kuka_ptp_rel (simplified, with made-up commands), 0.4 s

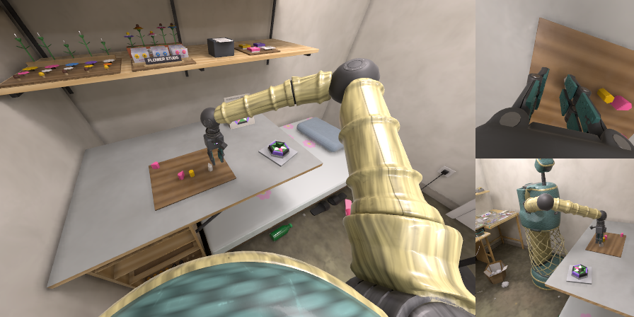R joints 110 25 60 102 -75 -67 -128, 726 -12 86, 0 0 -100, -28 96 0, 32. Torso joints 581. Base. Head -10 44. Camera 131 -15 653, 71 -13 -70, -18 -98 0

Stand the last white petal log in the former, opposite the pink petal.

PTP_REL {A1 -1.17, A2 -3.21, A3 0.59, A4 -1.14, A5 -0.19, A6 0.74, A7 1.06}
SET_torso({t1 0.9})
